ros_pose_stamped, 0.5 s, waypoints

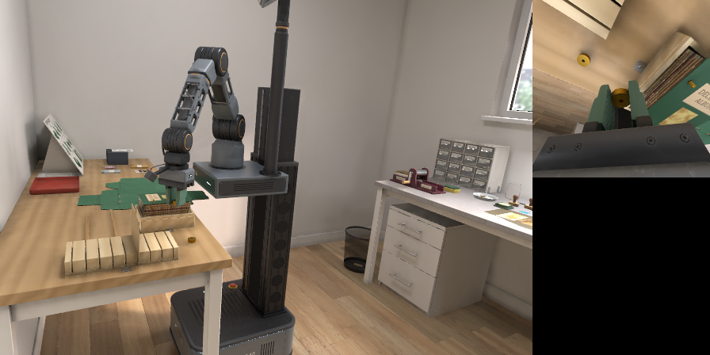R 355 320 118, 0 0 -100, 66 -75 0, 22. Base. Camera 613 1355 460, -47 -85 -23, -88 47 8
pose: {position: {x: 0.3546, y: 0.3202, z: 0.1179}, orientation: {x: 0.936, y: 0.352, z: 0.002, w: 0.002}}
gripper: {position: 0.0221}
base: {forward: 0.0000, left: 0.0000, turn_left: 0.000}

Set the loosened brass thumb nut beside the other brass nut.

pose: {position: {x: 0.3470, y: 0.3327, z: 0.0213}, orientation: {x: 0.945, y: 0.328, z: 0.000, w: -0.001}}
gripper: {position: 0.0000}
base: {forward: 0.0000, left: 0.0000, turn_left: -0.001}
